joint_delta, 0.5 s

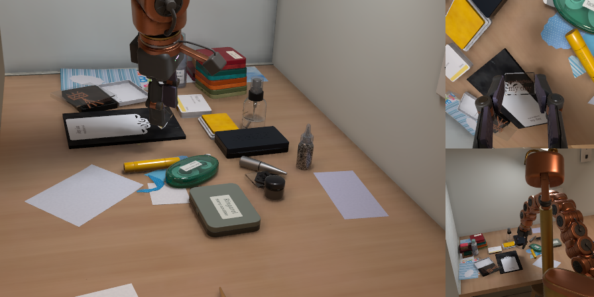R joints -68 15 7 19 6 17 45, 297 583 824, -12 26 -96, 15 -95 -28, 41. Torso joints 485. Camera 833 -217 1236, -41 79 -45, 87 49 5

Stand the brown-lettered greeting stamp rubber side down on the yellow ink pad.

R528512403488450468540492
